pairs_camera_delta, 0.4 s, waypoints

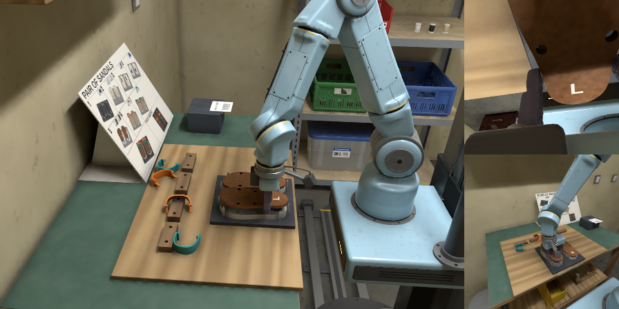R 83 116 1062, -2 86 51, 6 -51 86, 63. Camera 718, 2 -86 -52

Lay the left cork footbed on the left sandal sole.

position x=+0 y=+9 z=+5 grip=-13
